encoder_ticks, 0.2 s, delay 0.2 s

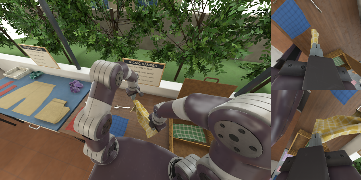R joints -38 1 12 138 0 29 -97, 247 -41 371, 1 1 -100, 71 70 1, 3. L joints -6 15 23 99 -1 43 51, 437 153 369, 1 1 -100, 71 -70 0, 2. Torso joints 884. Base. Head 15 48. Camera 18 21 958, 64 17 -74, 26 -97 0
1614,2059,2180,3616,2052,2377,946,3,1982,2216,2307,3173,2042,2539,2633,2,884,0,0,2048,2219,2595

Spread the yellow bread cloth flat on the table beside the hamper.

1614,2059,2180,3616,2052,2377,946,6,1983,2216,2307,3173,2042,2539,2633,0,884,0,0,2048,2218,2595
